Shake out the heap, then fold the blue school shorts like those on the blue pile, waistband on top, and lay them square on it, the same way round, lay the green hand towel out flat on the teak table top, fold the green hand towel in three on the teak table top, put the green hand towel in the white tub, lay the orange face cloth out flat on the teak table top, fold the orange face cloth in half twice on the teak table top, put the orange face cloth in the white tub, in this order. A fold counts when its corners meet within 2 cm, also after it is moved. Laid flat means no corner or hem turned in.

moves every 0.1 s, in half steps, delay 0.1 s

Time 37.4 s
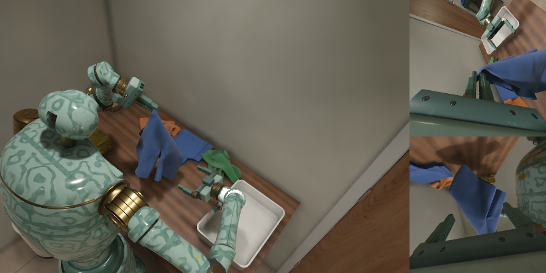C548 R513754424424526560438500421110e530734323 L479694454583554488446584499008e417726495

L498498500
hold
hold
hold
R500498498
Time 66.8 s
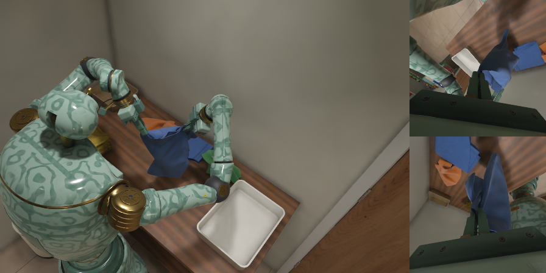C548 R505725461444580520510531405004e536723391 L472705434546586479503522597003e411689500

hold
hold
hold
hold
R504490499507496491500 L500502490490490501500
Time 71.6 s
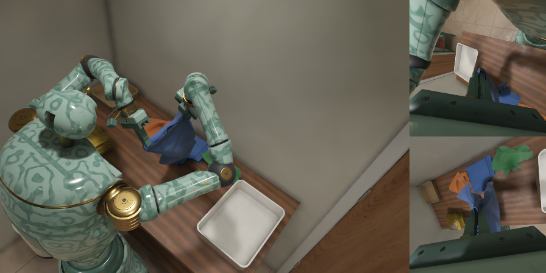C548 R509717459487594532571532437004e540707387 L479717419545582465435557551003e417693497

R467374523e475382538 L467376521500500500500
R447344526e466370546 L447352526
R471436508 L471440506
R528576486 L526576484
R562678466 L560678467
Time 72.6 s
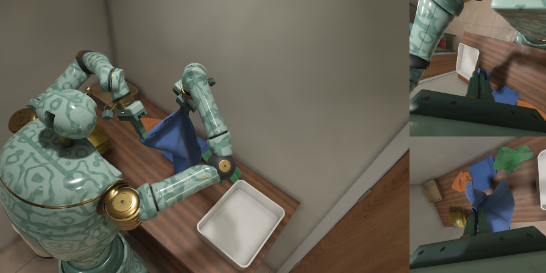C548 R501696463488594532571530437004e536689393 L471696423546582465436558551003e410678497

R558668469 L560666469e558616497
R544656469 L544654469
R503538491 L499540490
R477458510 L473466508
R481468507 L479472507
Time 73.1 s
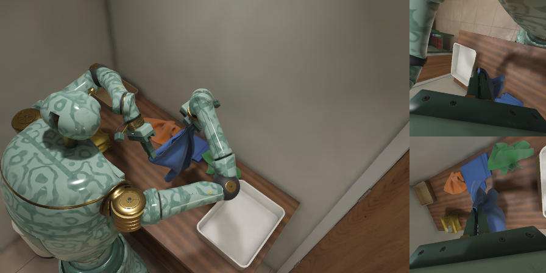C548 R507716459487594532571531437004e540705387 L477716419546582465436557551003e416692498

hold
R508502499
hold
hold
hold
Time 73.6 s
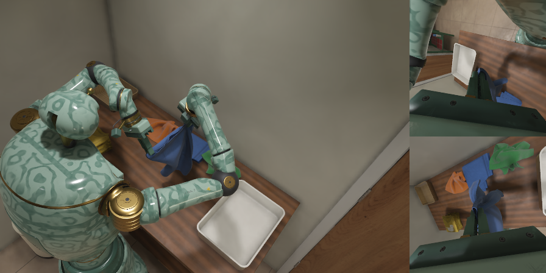C548 R507716459487594532571531437004e540705387 L477716420545582465436557551003e416691498

hold
hold
hold
hold
hold
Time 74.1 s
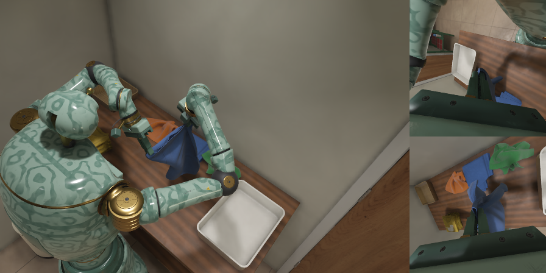C548 R507716459487594532571531437004e540705387 L477716420545582465436557551003e416692498

hold
hold
hold
hold
hold
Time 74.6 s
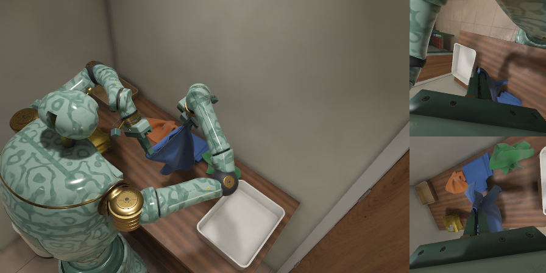C548 R507716459487594532571531437004e540705387 L477716420545582465435557551003e416692498

hold
hold
hold
hold
hold
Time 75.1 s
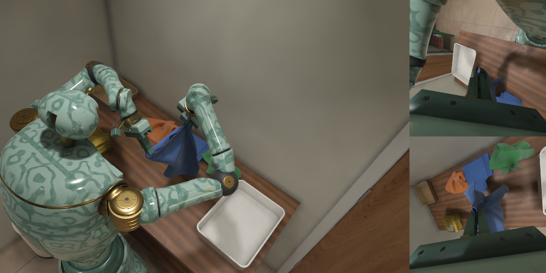C548 R507716459487594532571531437004e540705387 L477716420545582465436557551003e416692498

hold
hold
hold
hold
hold
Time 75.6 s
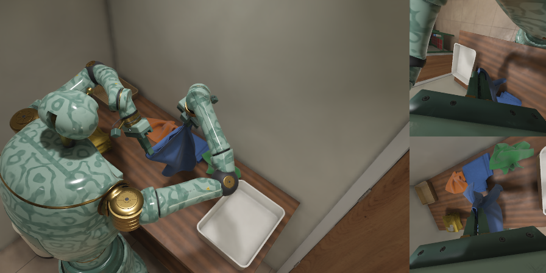C548 R507716459487594532571531437004e540705387 L477716420545582465435557551003e416692498

hold
hold
hold
hold
hold
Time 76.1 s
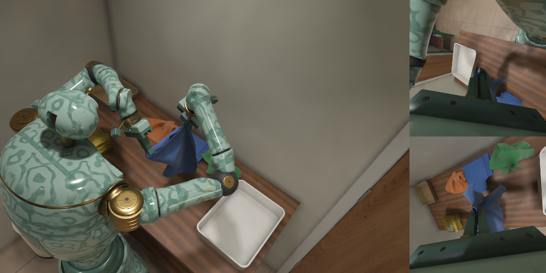C548 R507716459487594532571531437004e540705387 L477716420545582465435557551003e416692498

hold
hold
hold
hold
hold
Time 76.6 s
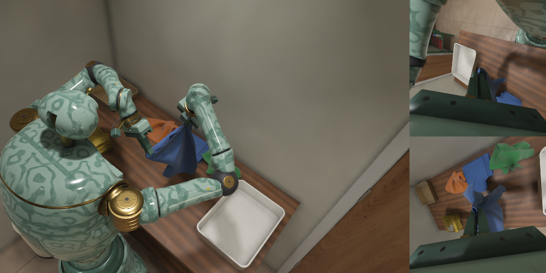C548 R507716459487594532571531437004e540705387 L477716420545582465435557551003e416692498

hold
hold
hold
hold
R500498500500500500509
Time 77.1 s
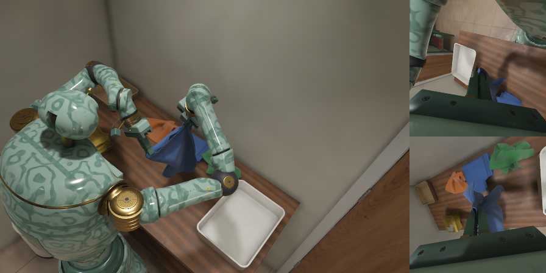C548 R507716459487594532571531437004e540705387 L477716420545582465435557551003e416692498

hold
R500498502500500498509
hold
R503500504502500500500
R505500505
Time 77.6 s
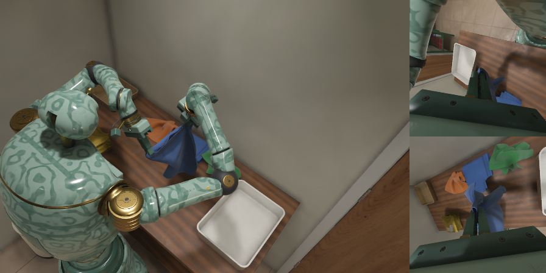C548 R508716460487594532571531437005e540705388 L477716420546582465436557551003e416692498

R505498505
R503498506
R503498506
R505498505
R505498505
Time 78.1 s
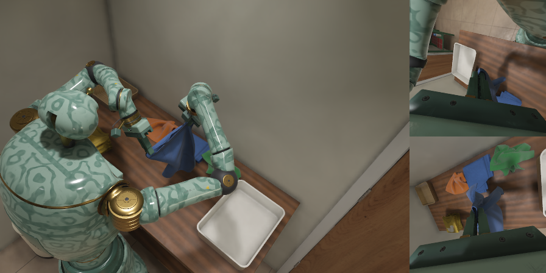C548 R509716461487594532571531437005e540705389 L478716420546582466436557551003e416691498

R505498505
R505498505
R503498506
hold
hold
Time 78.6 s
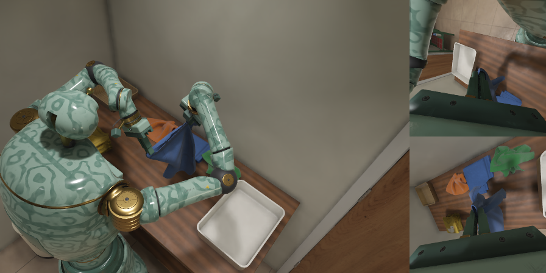C548 R510716462487594532571531437005e539705389 L478716420546582466436557551003e416691498

hold
hold
hold
hold
hold
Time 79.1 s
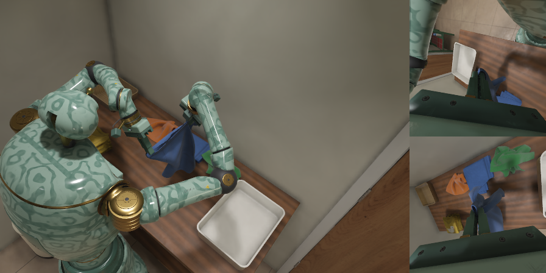C548 R510716462487594532571531437005e539705389 L478716420546582466436557551003e416691498

hold
hold
hold
hold
hold
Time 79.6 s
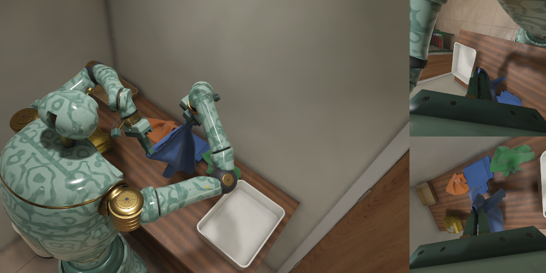C548 R510716462487594532571531437005e539705389 L478716420546582466436557551003e416691498

hold
hold
hold
hold
hold
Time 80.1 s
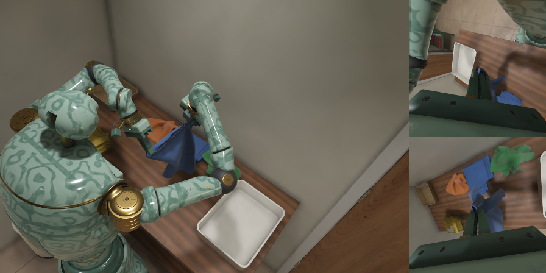C548 R510716462487594532571531437005e539705389 L478716420546582466436557551003e416691498

hold
hold
R500502500499504504490 L496496499502506500500
R500504500497508509500 L494494501506512497500
R500504500496510511500 L493494505508514497500
R500504500496510511500 L493494507508514497500
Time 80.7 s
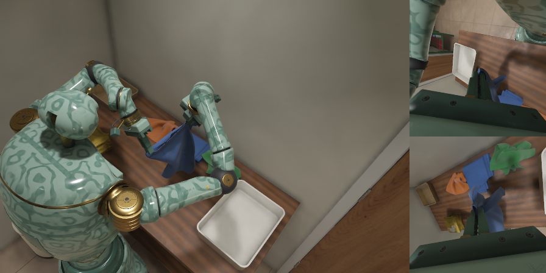C548 R510717462484594531567533434004e540705389 L477715421546582466439557556003e415691498

R498506498496512511500 L493492507509514495500
R496508499494512513500 L493492507511516494500
R496506499494512515500 L493492509511516494500
R496506499494512515500 L494490511513518494500
R496508499494514515500 L494490511513518494500
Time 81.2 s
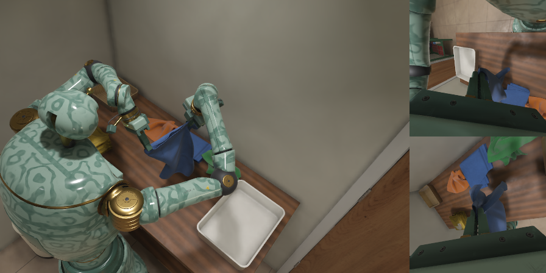C548 R509719462476593528556537426004e540706388 L476713423545583468451553569003e414691499

R493508497492514515500 L494490511513518494500
R493508497492514517500 L494492513515518494500
R493510497492516517500 L492490515515520492500
R493510497492516517500 L492490513515520492500
R491510497493516519500e501518496 L492490513515520494500
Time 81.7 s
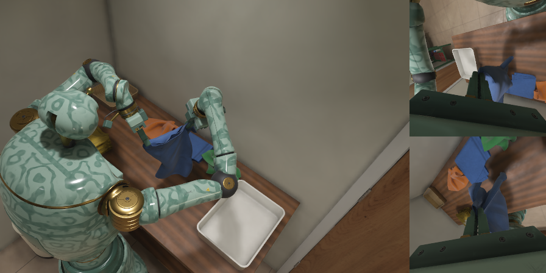C548 R508721462465590525539539416004e541709386 L474711427545584471468546583003e412691500

R491510497493516519500 L492490515517522493500
R491512497491516520500 L494490517517522491500
R491512497489516520500 L492490517517522491500
R491514497489514520500 L491490518517522493500
R490514498489512520500 L492488517519524493500
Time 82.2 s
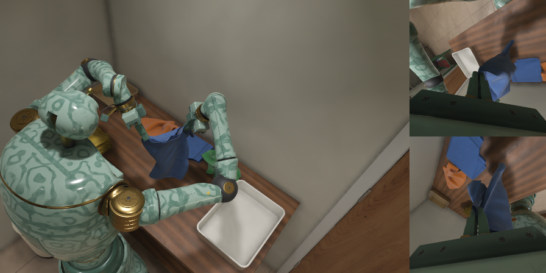C548 R506725461453585524519536409004e541713385 L472708432546585475489534594003e410691501

R489514496487510520500 L493488519519524495500
R487516496485510520500 L491488520519524495500
R485518496485510520500 L491488522519524493500
R483518496485510520500 L491488524519524493500
R483518496485510520500 L491488522519524495500
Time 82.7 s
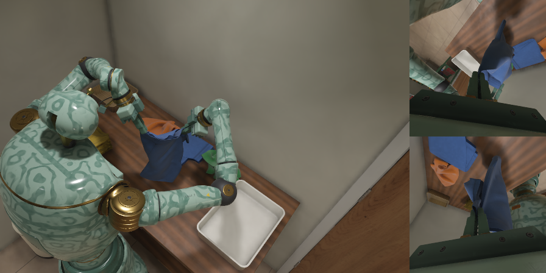C548 R502730461439577518503526403004e541717384 L470705438546587480513516598003e408690502

R483518496485512520500 L493488521521524495500
R483518496485512520500 L493488521521524495500
R481518495485510520500 L493490521519524495500
R481516497487508518500 L493492519517524493500
R490510498492506511500 L496494511512514496500e500508502
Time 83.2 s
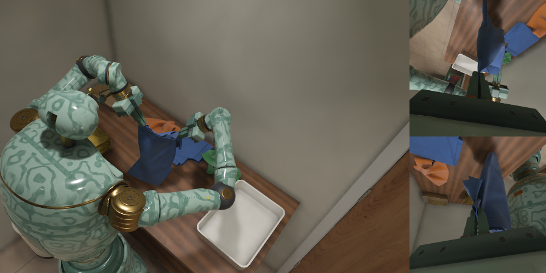C548 R498735460427567515490511401004e540722383 L469702444546587485536497593003e406691503

R496502499
hold
hold
hold
L498500500500502500500
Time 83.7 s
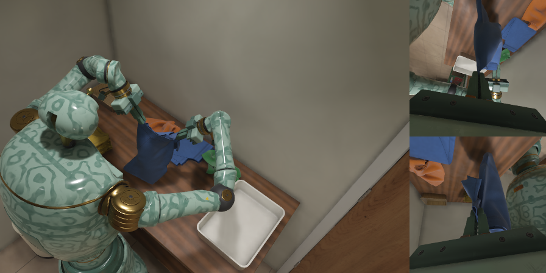C548 R497736460425564515488508401004e540722383 L468702445547587486539493592003e407691503

R498502498498502502500 L498498502504504497500
R490508498494506511500 L498494510511514494500
R484512498491510518500 L494492517517522493500
R482512499492510517500 L495492519519524495500
R482512499496508515500 L494492517519524495500
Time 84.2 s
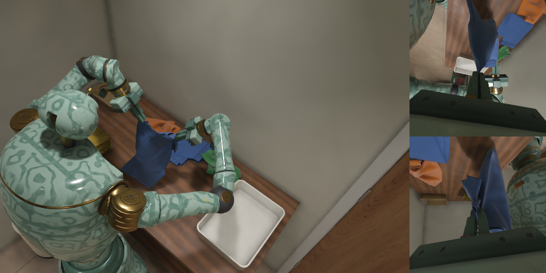C548 R495738460420558515483502402004e539726381 L468701448548587488550484585003e406692504

R484512498500508514500 L496492515518524497500
R486512498502508514500 L496492515518524499500
R486512498504508512500 L496492515518524499500
R484510500504506512500 L496494513518522497500
R482510501504506512500 L496494513518522497500
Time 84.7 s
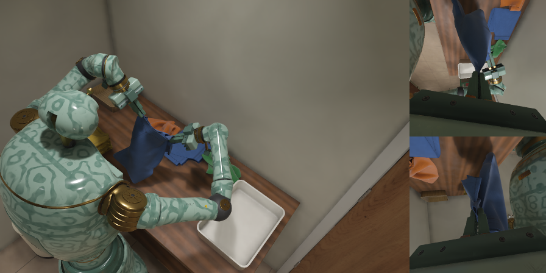C548 R490741460415548522476501403004e538733377 L467699452548587492567470568003e405693504

R482510501504506512500 L496494513518522499500
R486508500504508512500 L496494511516520500500
R486508500503506510500 L495494509516520498500
R484508498501506510500 L497496509516520498500
R484508500501506510500 L498496510516518500500
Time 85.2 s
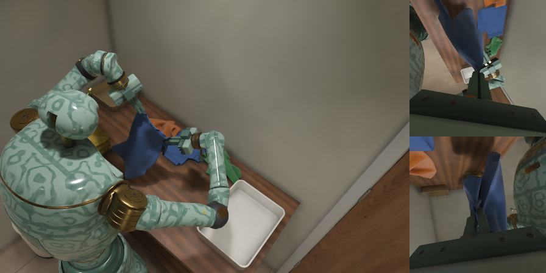C548 R486744460412538528470501405004e536739373 L466698455549587496578459548003e405693504

R486508500503506510500 L497496509514518500500
R488506500503506508500 L497496507514518498500
R488504500503506508500 L497496509514516498500
R488504502503504508500 L497496507512516498500
R488504502501504508500 L499496506512514498500
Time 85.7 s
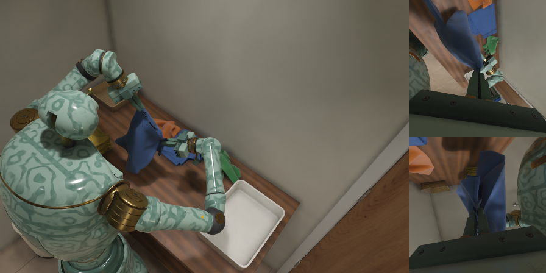C548 R483746460411530533465501406004e534744371 L465697458549587499584453529003e405694504

R488506500501504508500 L499496504512514498500
R488504500503504508500 L499496504510514500500
R490502500503504506500 L498498502508510501500
L498498502504506499500
Le504508499
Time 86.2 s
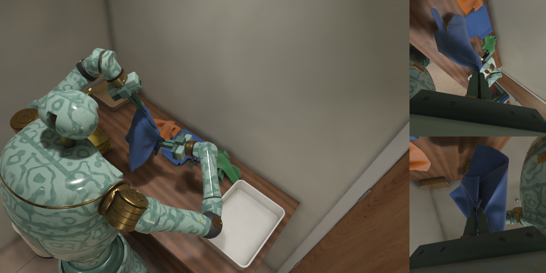C548 R480747460410524537462501407004e532747369 L465697459550587501586451515003e405695504

R500500500
L500500498
hold
hold
hold
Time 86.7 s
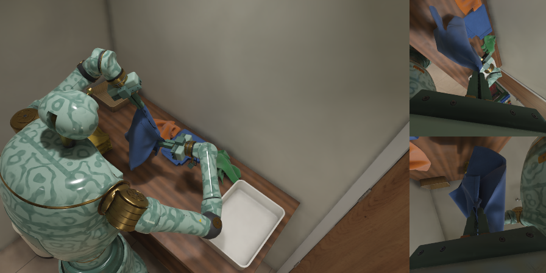C548 R480747461410524537462501407004e532747369 L465697459550587501586451514003e406696504

hold
R500498500500500500522
hold
hold
R498500498
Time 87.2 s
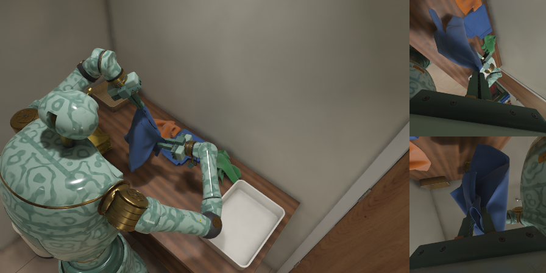C548 R480747461410524537462501407026e532747369 L465697459550587501586451514003e406696504

hold
hold
hold
R506498497
R511496494
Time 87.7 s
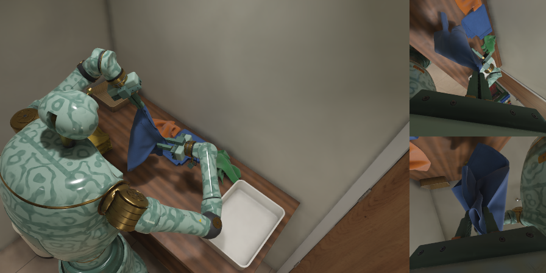C548 R480747460410524537462500407026e532747369 L465697459550587501586451514003e406696504

R509496495
hold
hold
hold
hold
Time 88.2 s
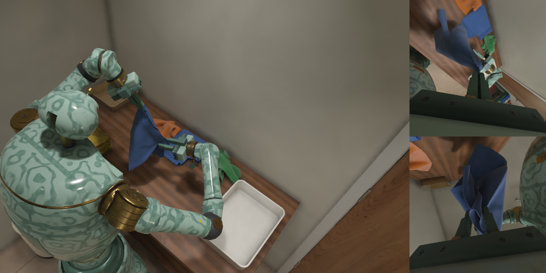C548 R482747460410524537462500407026e533747368 L465697459550587501586451514003e406696504

hold
hold
hold
hold
hold
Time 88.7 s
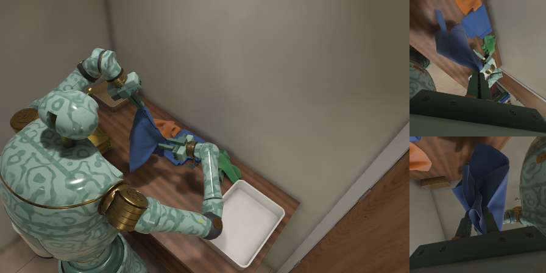C548 R482747460410524537462500407026e533747368 L465697459550587501586451514003e406696504

hold
hold
hold
hold
hold
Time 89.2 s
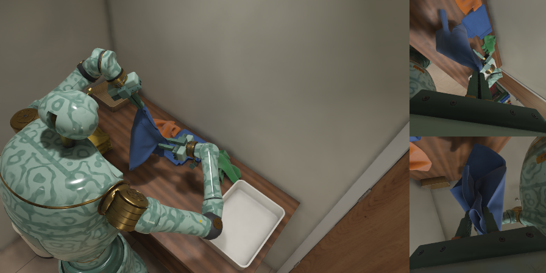C548 R482747460410524537462501407026e533747368 L465697459550587501586451514003e406696504

hold
hold
hold
hold
hold
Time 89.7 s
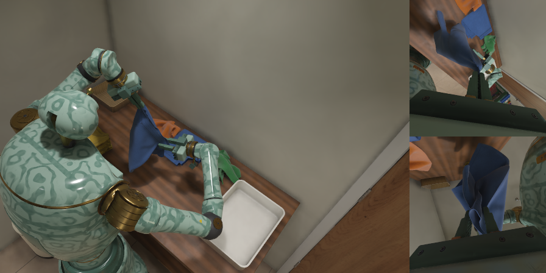C548 R482747460410524537462500407026e533747368 L465697459550587501586451514003e406696504

hold
hold
hold
hold
hold
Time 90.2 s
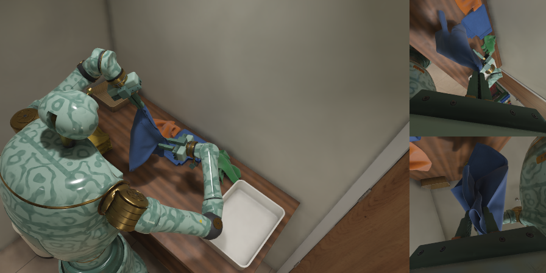C548 R482747460410524537462501407026e533747368 L465697459550587501586451514003e406696504

hold
hold
hold
hold
hold
hold
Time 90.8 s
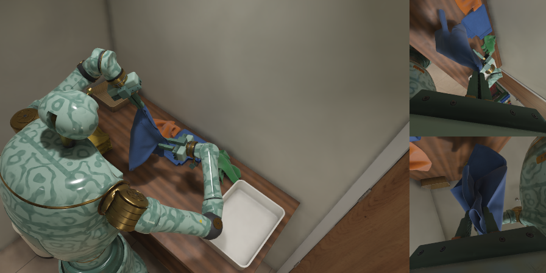C548 R482747460410524537462500407026e533747368 L465697459550587501586451514003e406696504

hold
hold
hold
hold
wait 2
R508500497
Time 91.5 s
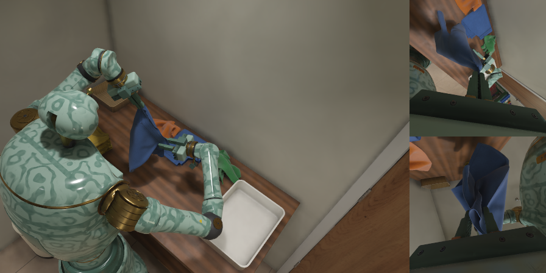C548 R482747460410524537462500407026e533747368 L465697459550587501586451514003e406696504

R513502494
R515504492
R515502494
R510500497
hold
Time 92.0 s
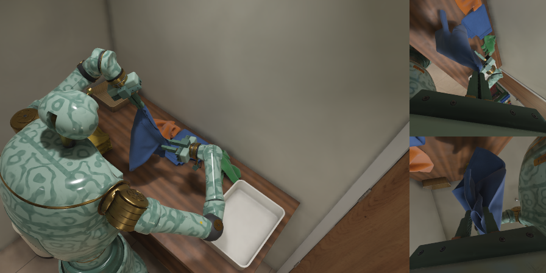C548 R485748458410524537462501407026e533746367 L465697459550587501586451514003e406696504

hold
hold
hold
hold
hold
